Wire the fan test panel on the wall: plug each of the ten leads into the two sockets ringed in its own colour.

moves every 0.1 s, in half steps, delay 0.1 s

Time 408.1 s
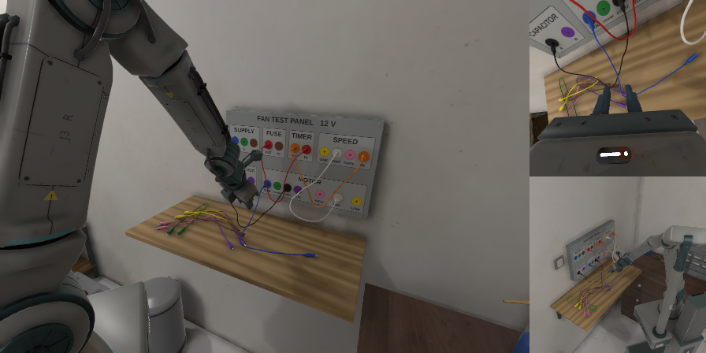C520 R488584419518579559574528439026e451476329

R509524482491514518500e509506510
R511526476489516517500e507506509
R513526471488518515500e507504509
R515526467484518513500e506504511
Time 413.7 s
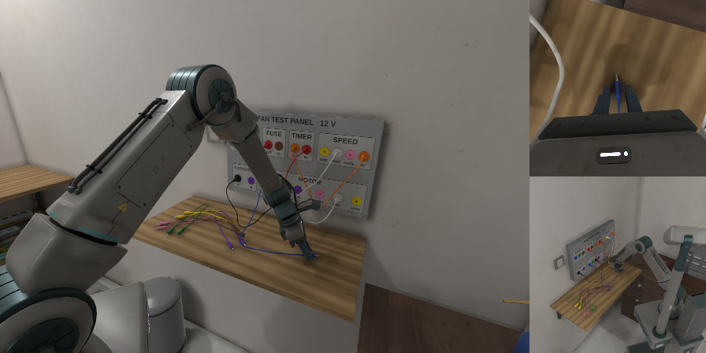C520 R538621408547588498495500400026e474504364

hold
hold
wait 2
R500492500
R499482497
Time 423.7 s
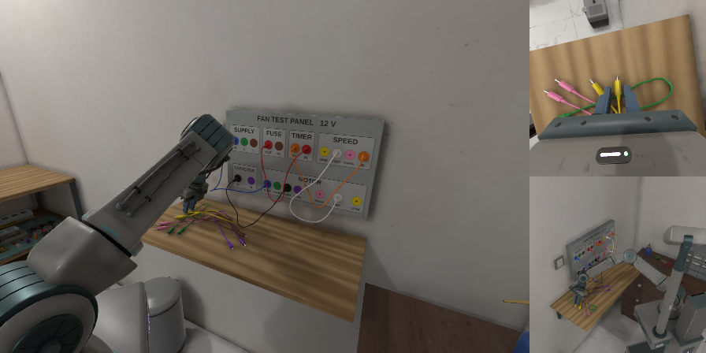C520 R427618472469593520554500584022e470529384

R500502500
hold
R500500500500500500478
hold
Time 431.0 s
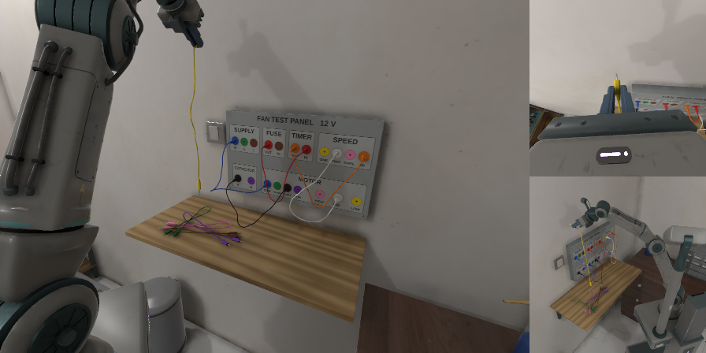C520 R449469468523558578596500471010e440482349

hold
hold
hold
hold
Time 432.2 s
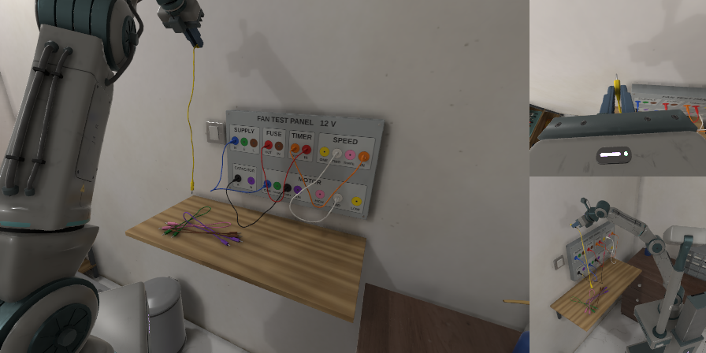C520 R449469469523558578596500471010e440482349

hold
hold
hold
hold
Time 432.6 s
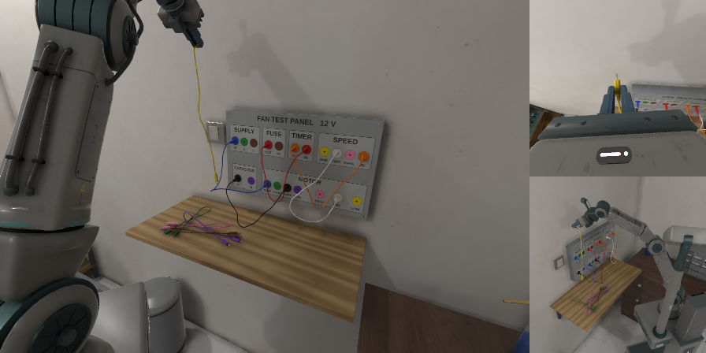C520 R449469469523558578596500471010e440482349

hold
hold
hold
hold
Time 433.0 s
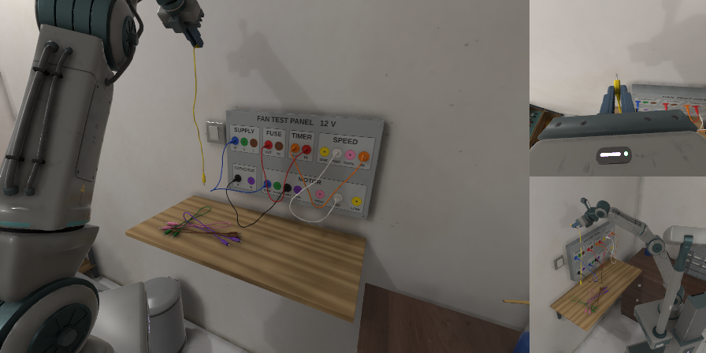C520 R449469469523558578596500471010e440482349

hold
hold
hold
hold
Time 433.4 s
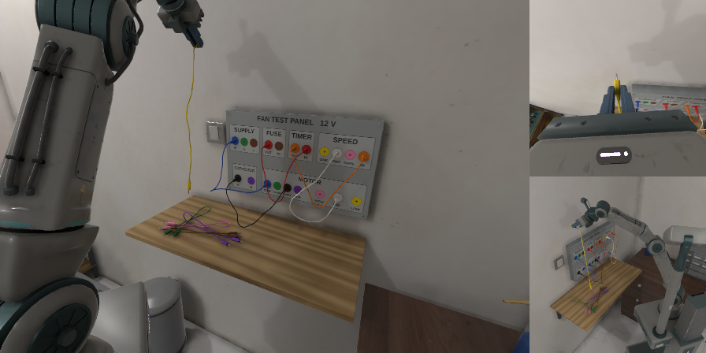C520 R449469469523558578596500471010e440482349

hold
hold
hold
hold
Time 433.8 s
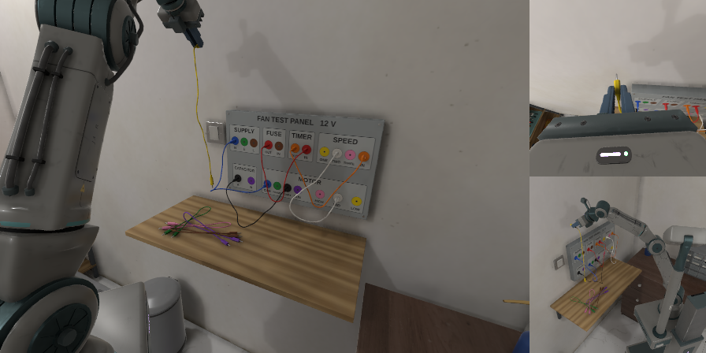C520 R449469469523558578596500471010e440482349

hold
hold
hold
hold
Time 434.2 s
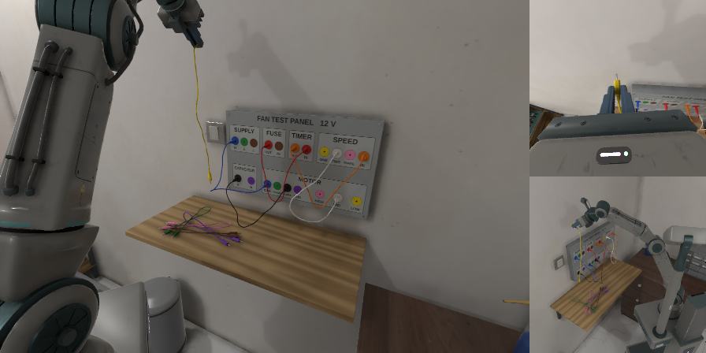C520 R449469469523558578596500471010e440482349

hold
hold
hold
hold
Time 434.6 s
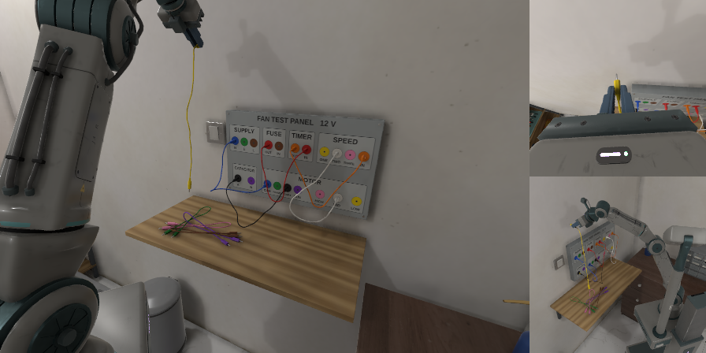C520 R449469469523558578596500471010e440482349

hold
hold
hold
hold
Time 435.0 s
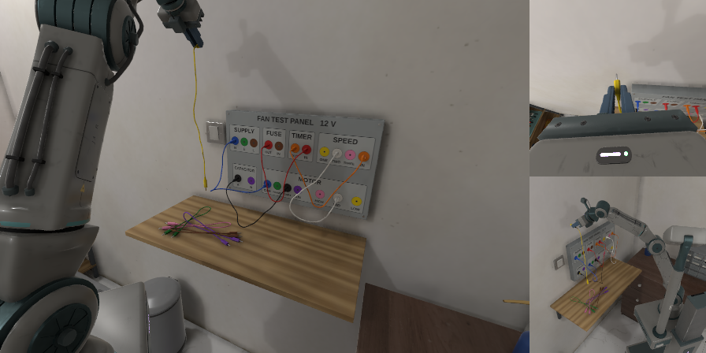C520 R449469469523558578596500471010e440482349

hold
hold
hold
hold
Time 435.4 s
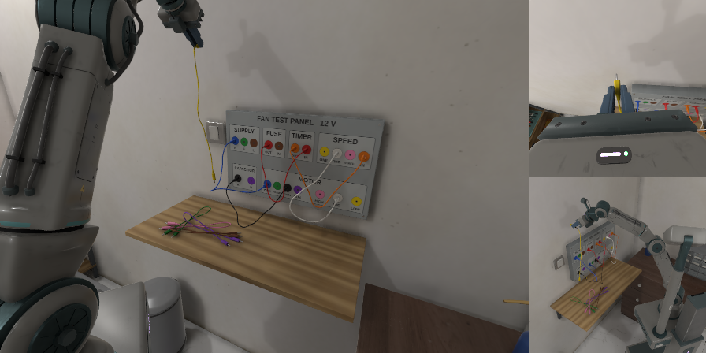C520 R449469469523558578596500471010e440482349

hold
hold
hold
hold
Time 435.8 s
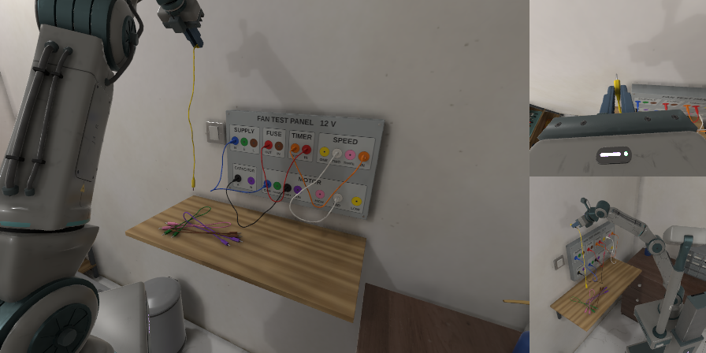C520 R449469469523558578596500471010e440482349

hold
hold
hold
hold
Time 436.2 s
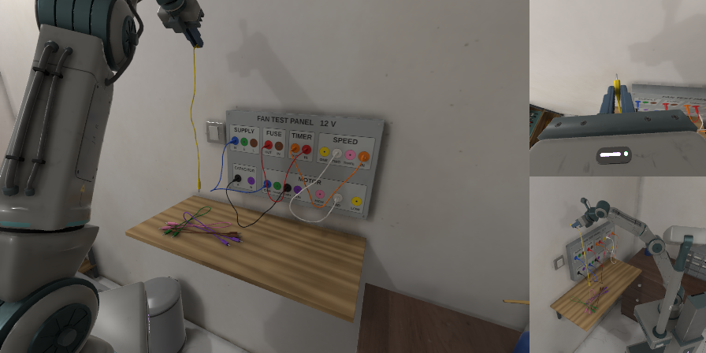C520 R449469469523558578596500471010e440482349

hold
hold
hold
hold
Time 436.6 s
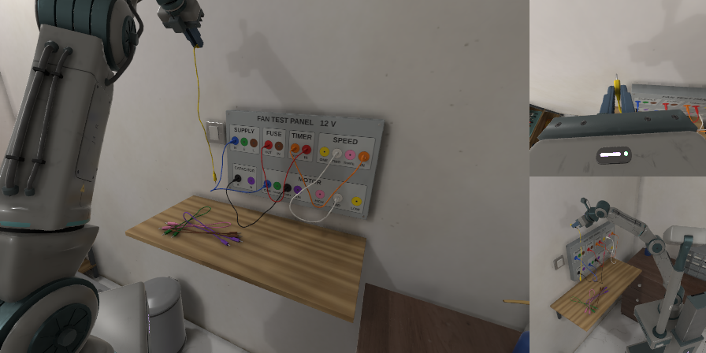C520 R449469469523558578596500471010e440482349

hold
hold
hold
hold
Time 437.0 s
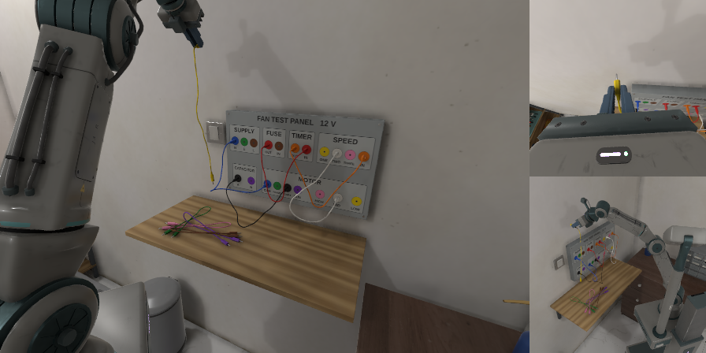C520 R449469469523558578596500471010e440482349

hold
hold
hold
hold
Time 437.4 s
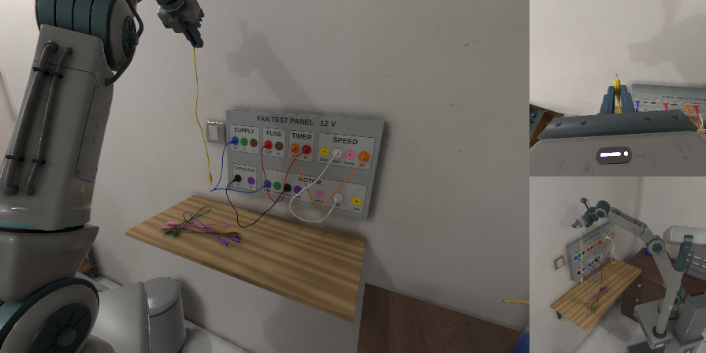C520 R449469469523558578596500471010e440482349

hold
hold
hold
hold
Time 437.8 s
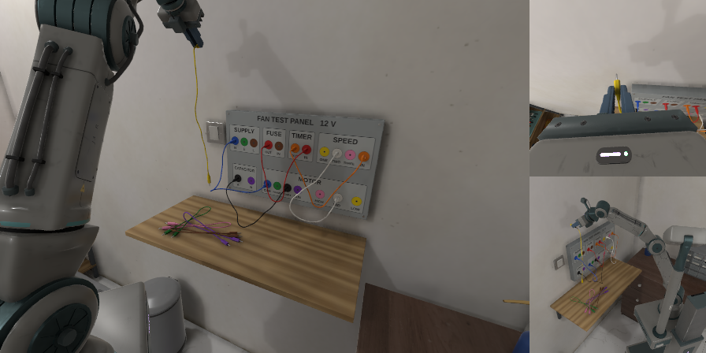C520 R449469469523558578596500471010e440482349

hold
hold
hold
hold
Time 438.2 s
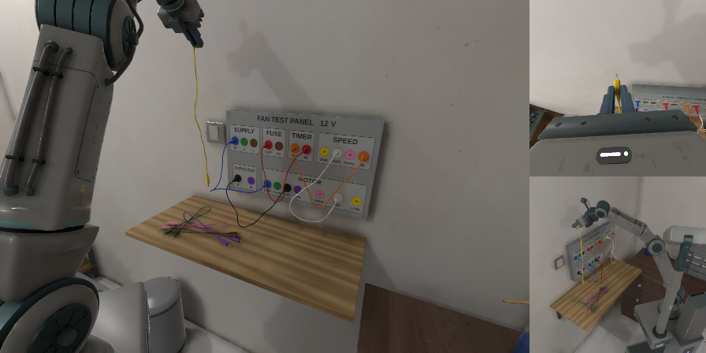C520 R449469469523558578596500471010e440482349

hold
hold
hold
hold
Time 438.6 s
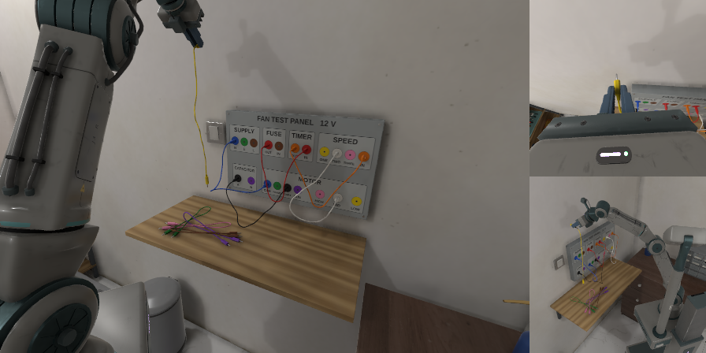C520 R449469469523558578596500471010e440482349

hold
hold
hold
R506502490
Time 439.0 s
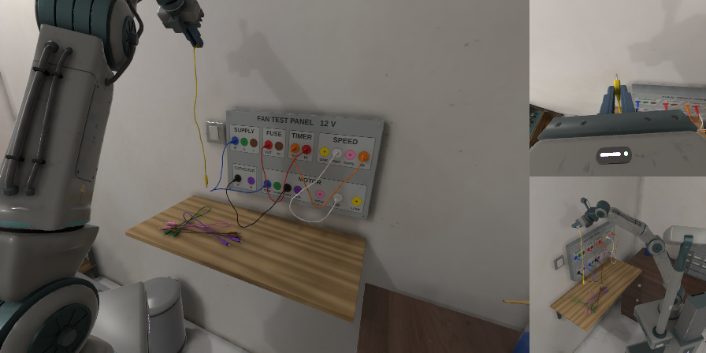C520 R449469469523558578596500471010e440482349

R513508477497502501500
R531520448495502502500
R549532425492504503500
R567540406490506505500
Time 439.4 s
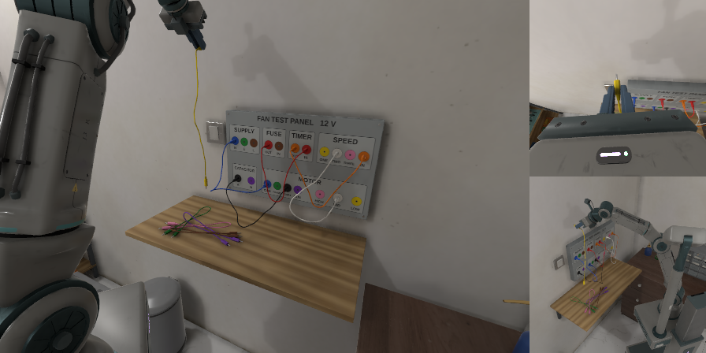C520 R453472462524560576596500470010e441479342

R577544401487506506500
R584550410485506505500
R590552419485508505500
R594550429485508505500
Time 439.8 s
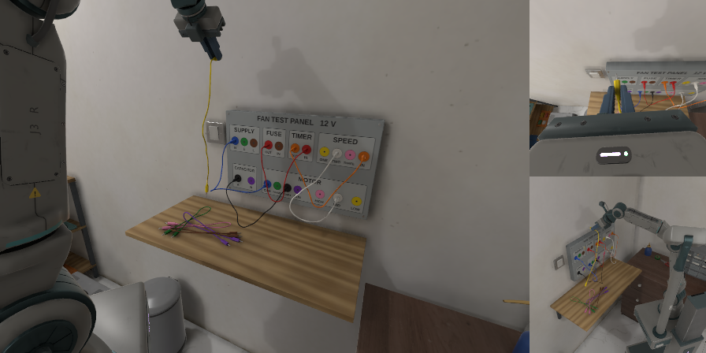C520 R469482442524567570594501466010e439472322

R600550442486508503500
R607550456486508503500
R612550466488508504500
R611548474488508504500
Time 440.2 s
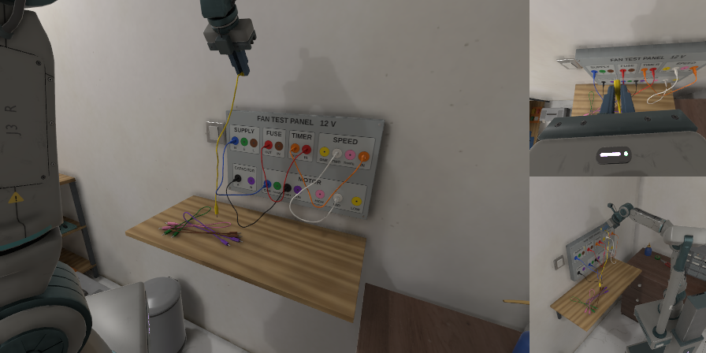C520 R490493431526574562592501461010e439472317

R600546479488506504500
R573540488492504503500
R547532495496504500500
R520524499
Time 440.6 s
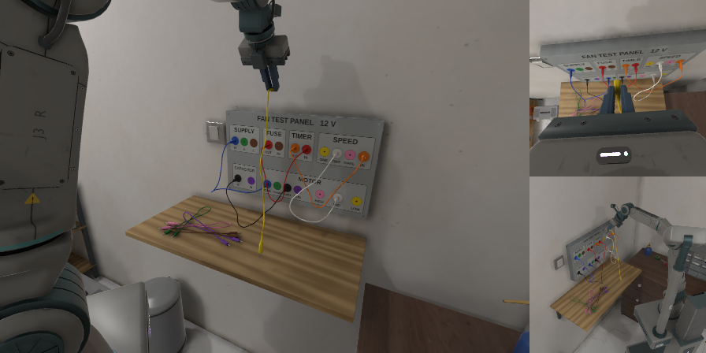C520 R508502427526579555590501457010e447473321

R504518500
R500518500
R500516500
R500518500
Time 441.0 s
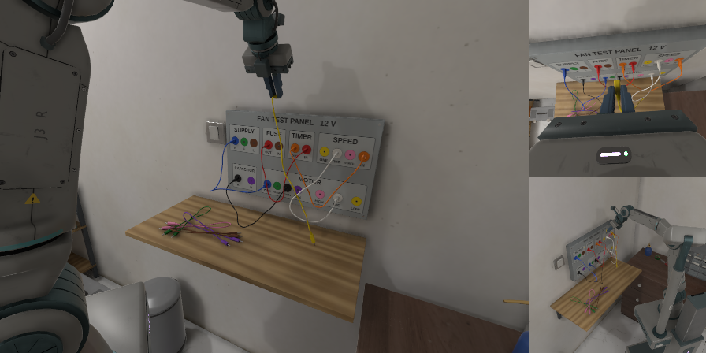C520 R510506427527579555590500456010e448474322

R500516500
R499516497
R500518500
R500518500
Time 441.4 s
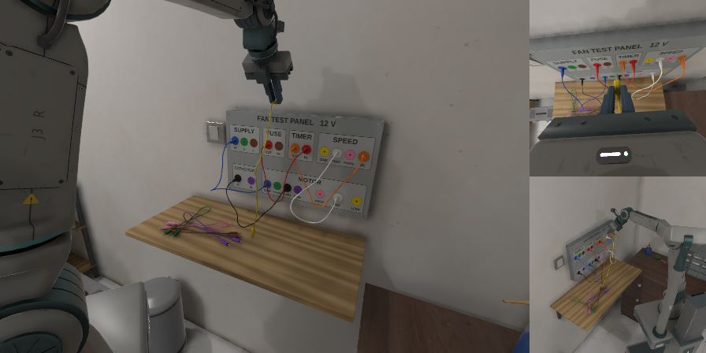C520 R510509427527579555590500456010e447473321

R500520500
R501522498
R501528498
R507536494
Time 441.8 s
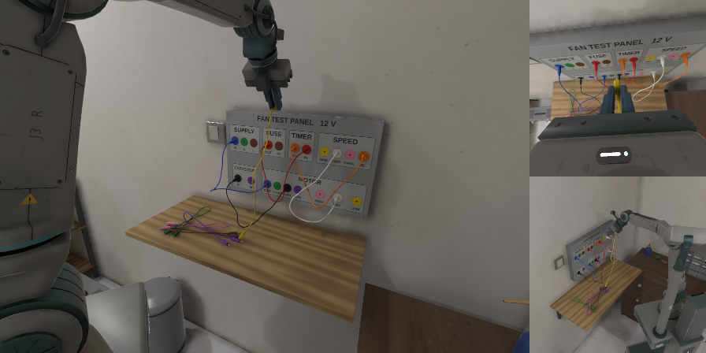C520 R510514427527579555590500456010e447473321

R514544486
R527554470
R542568454
R555582442
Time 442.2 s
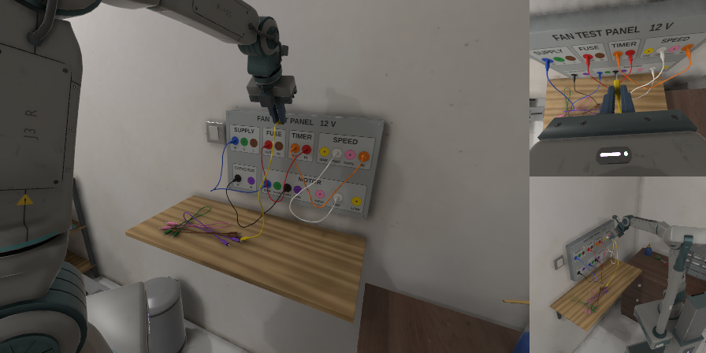C520 R513524423527579555590500457010e447473320

R562592434
R564598428
R565600427
R567600427
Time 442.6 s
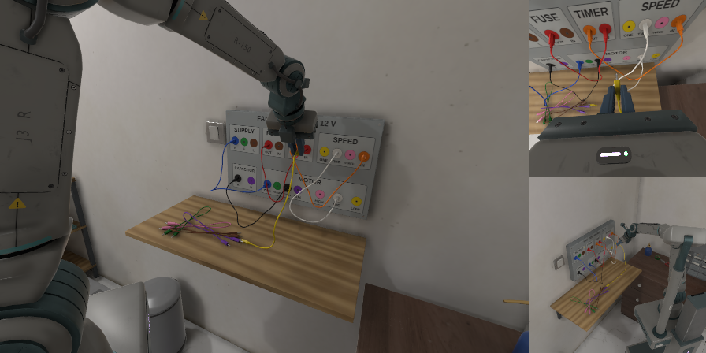C520 R526543409526579555590500457010e450473317

R566600429
R566600429
R564600428
R564598428
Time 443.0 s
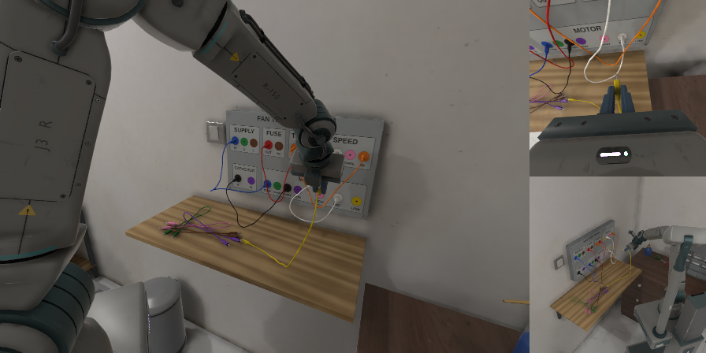C520 R539564394526579555590500457010e460476316

R563592437
R561578464500502500500
R559560502
R558538550
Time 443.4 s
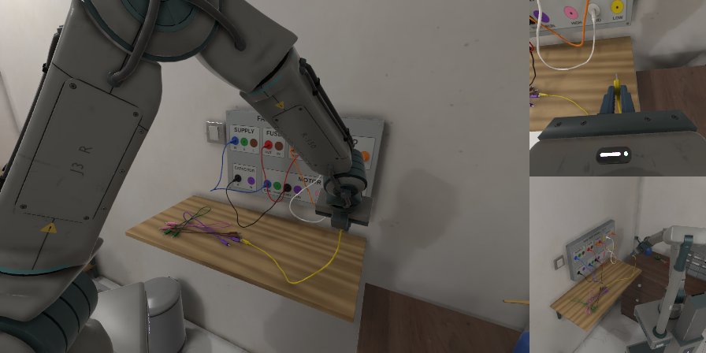C520 R552582384526579555590501456010e477482312

R558520587
R557506608
R553500613
R548498609
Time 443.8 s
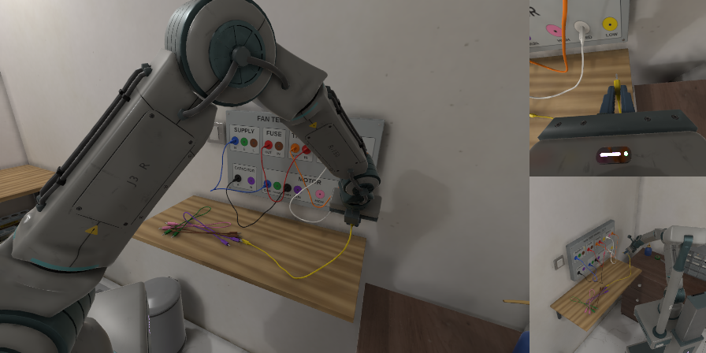C520 R564586401526580555590501457010e488492323

R542498596501500498500
R528498567
R515496534
R506496511
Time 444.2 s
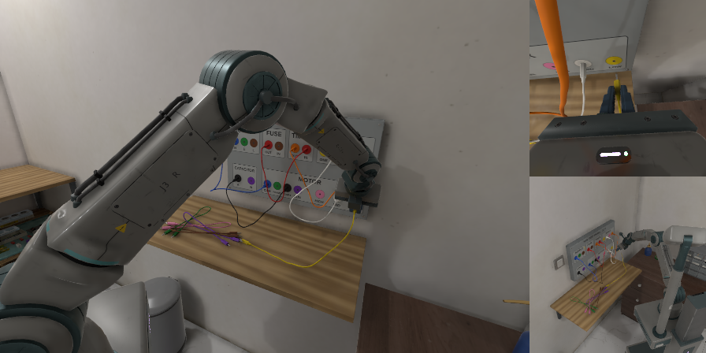C520 R572586418526580555590500457010e493501338

hold
hold
hold
R499498502
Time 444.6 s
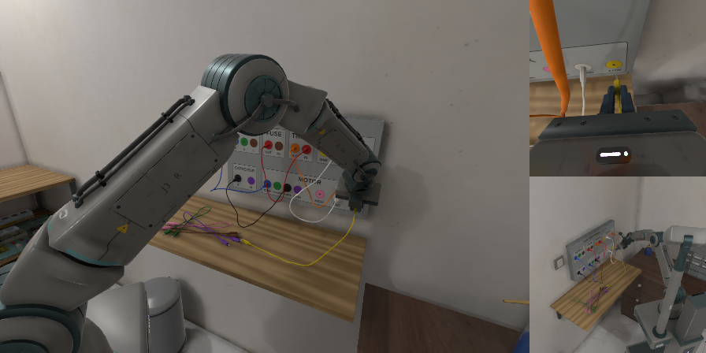C520 R573586419527579555590500456010e494502339

R500498506
R499498513
R502496518
R505498519
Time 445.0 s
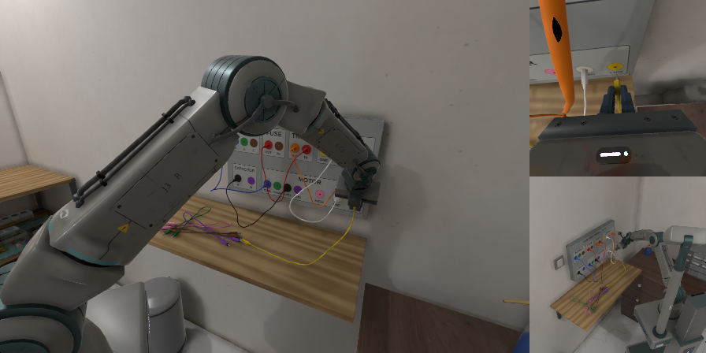C520 R573586421526579555590500456010e494503340

R507500520
R510500519
R510498519503500499500
R511498521
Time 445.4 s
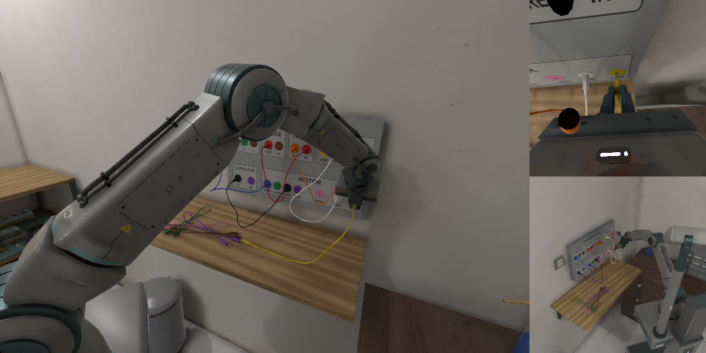C520 R574586423526580554590500457010e494505343

R512498524
hold
R511498526
R509500527
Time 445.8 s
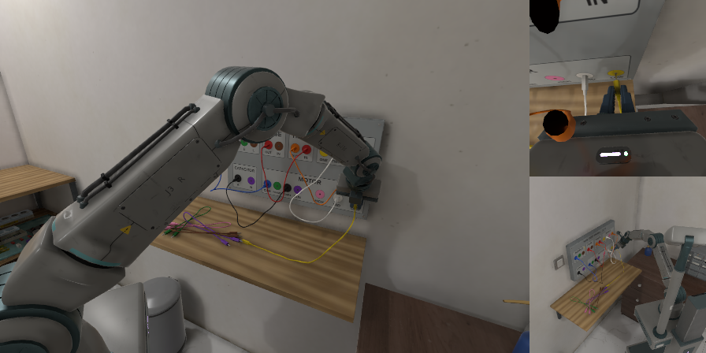C520 R574586423525581554590501457010e495506344

hold
hold
hold
R506500517
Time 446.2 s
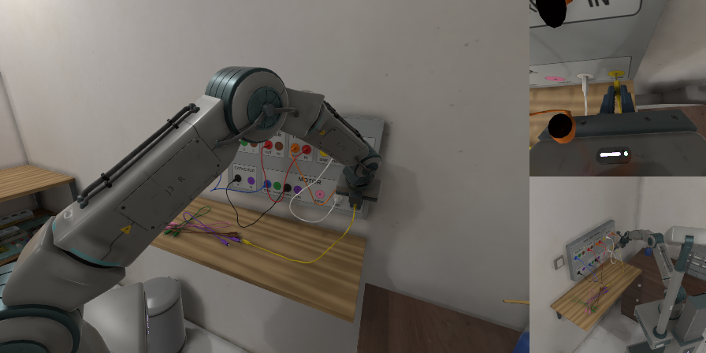C520 R574585423525581554590501457010e494506344

R503500508
R498498499
R495498492503500499500
hold
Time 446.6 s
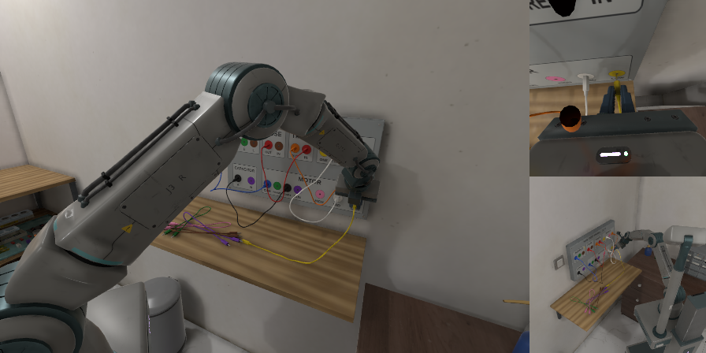C520 R573585424526579555590500457010e494505342

R501498492497500501500
hold
R503498499
R502498501
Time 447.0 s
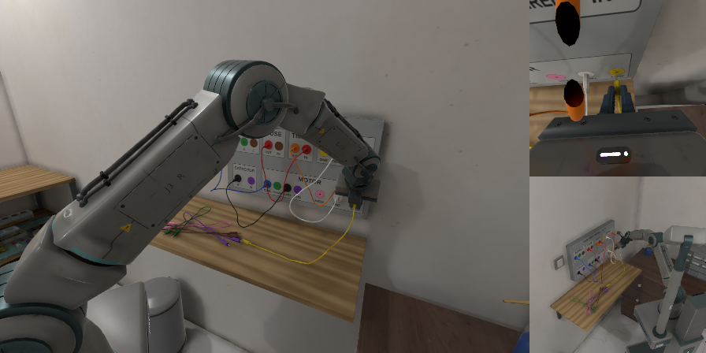C520 R573585423526580554590500457010e494504342

R502498505
R503500510
R504500512
R505500510
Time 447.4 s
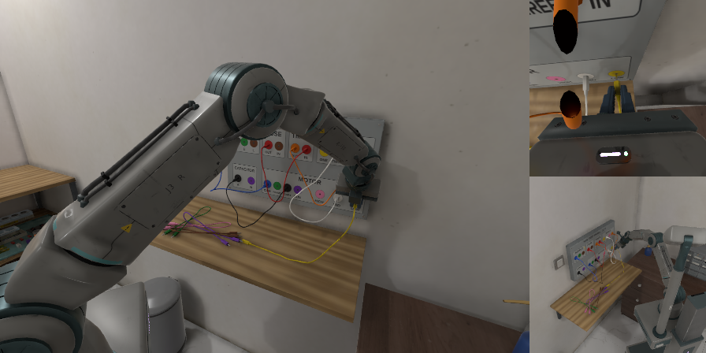C520 R574585423526580554590500457010e494505343

R503500510
R501500509
hold
hold
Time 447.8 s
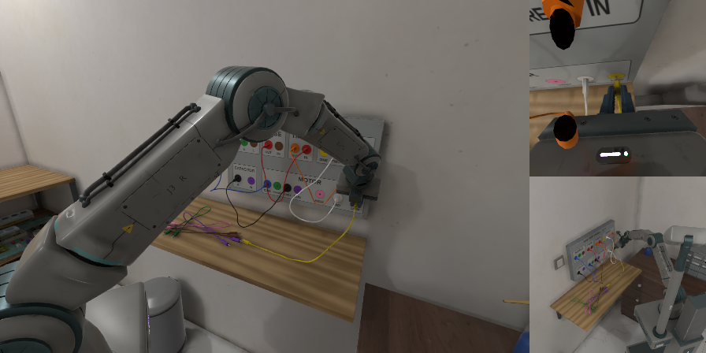C520 R574585424526580554590500456010e494506344

R503500510
R505500515
R508500523
R510500525
R511502528
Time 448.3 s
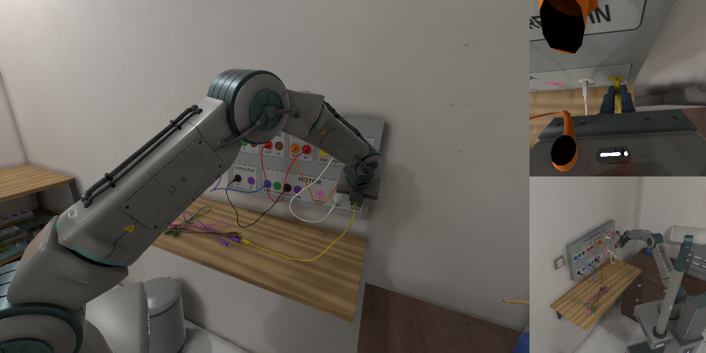C520 R575585425526580554590500457010e495507345

R511502528
hold
R507502520
R506502513
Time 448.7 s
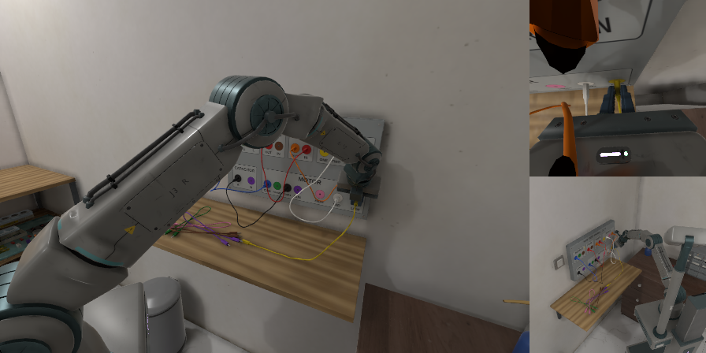C520 R576585427525581553590500457010e495509347

R502502505
R497502501
R496500499503498499500
R496500499
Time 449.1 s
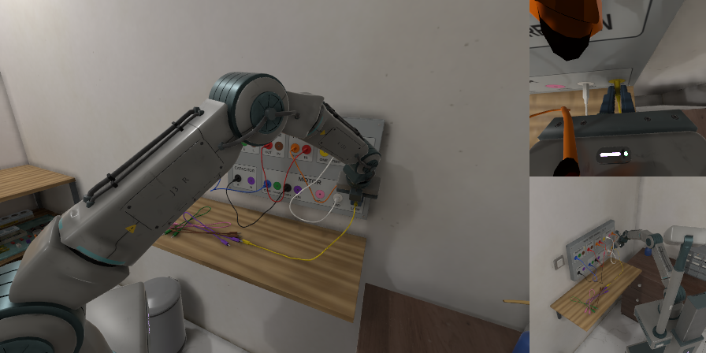C520 R575585427526580554590500456010e495507346

R497500497
hold
hold
R497500497500500500500
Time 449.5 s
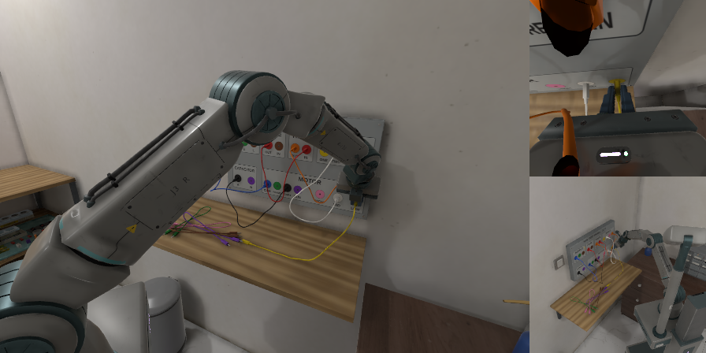C520 R575585427526580554590500457010e495507345

hold
hold
R497500497499500502516
hold
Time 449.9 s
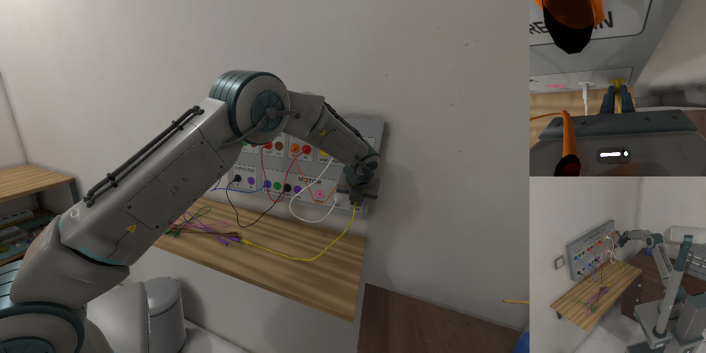C520 R575585427526580554590500457010e495507345

hold
hold
R497498497
R492492488
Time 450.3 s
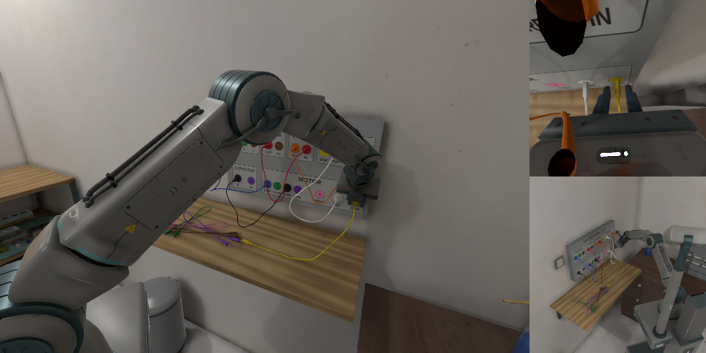C520 R575585426526580554590500457026e495507345

R481486465
R469480432
R458478404
R449484388
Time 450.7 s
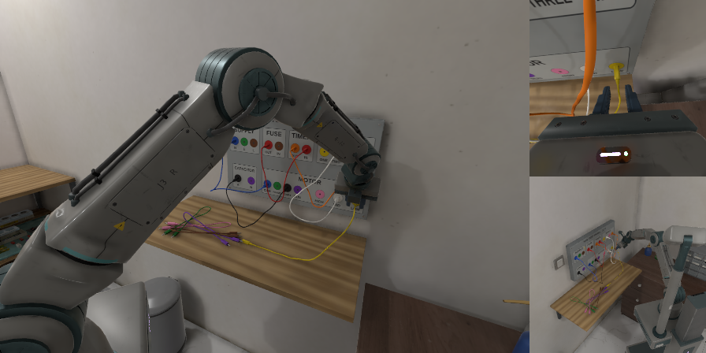C520 R570582416526580554590500457026e492500339

R444494384498498499500
R438500384498494499500
R426508398494484500500
R408520421487470499500e458466454
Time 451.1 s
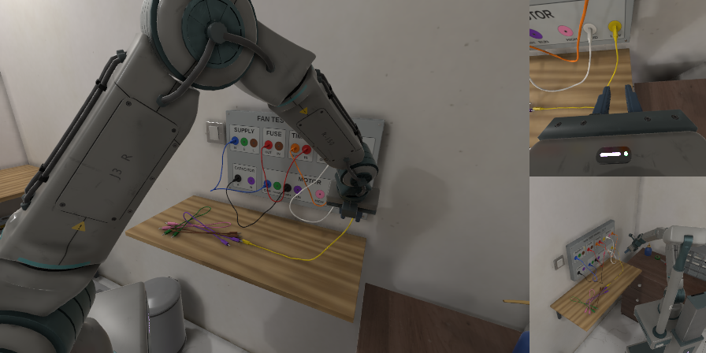C520 R558581393525580554591499459026e484488321

R393532460481454499500
R380542498479442498500
R375548522481434499500
R372550532485432501500
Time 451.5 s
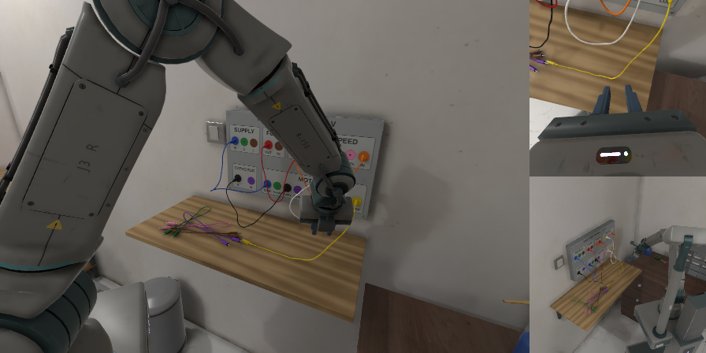C520 R535588387509586550600494492026e476482315

R371550533488432504500
R372550532490434503500
R374550532494434504500
R372548532498432506500
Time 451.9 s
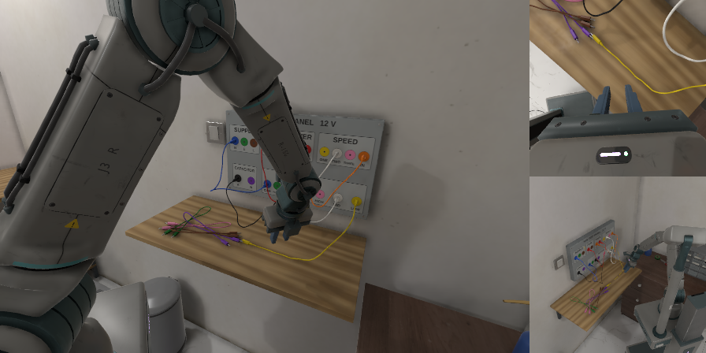C520 R509598393485590541592497540026e478484319

R383546542502432507500
R401544560505434508500
R430540580505444510500
R468534593505458508500e544568579
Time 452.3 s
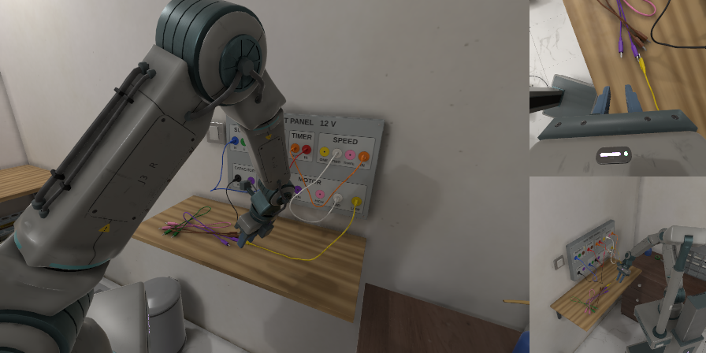C520 R486608404463588529562500578026e486491328

R500528592504474506500
R518520580504488501500
R521512556
R513504527
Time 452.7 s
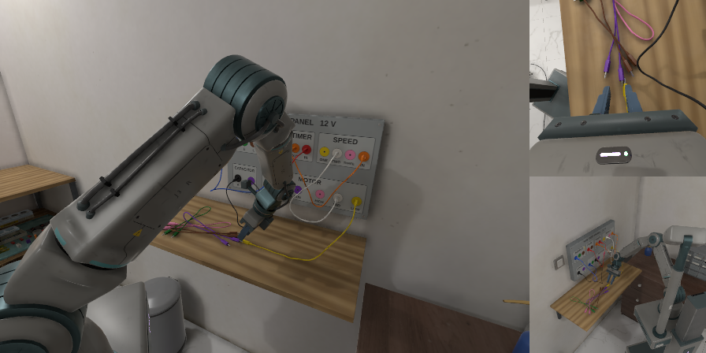C520 R487613422456586524548500587026e494504343

R505500508
hold
R500500500
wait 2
R503502499499500502500
